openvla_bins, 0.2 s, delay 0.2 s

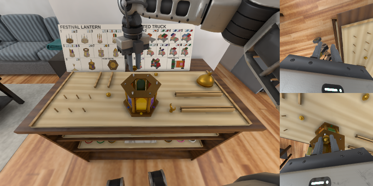R -24 -112 435, 0 70 72, 85 -37 37, 23. L -460 89 237, 0 69 72, 45 -64 62, 30. Base. Head -9 46. Camera 427, 0 -70 -72

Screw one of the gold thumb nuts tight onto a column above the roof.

128 129 128 128 127 128 45 128 128 128 128 128 128 69 128 128 128 128 128
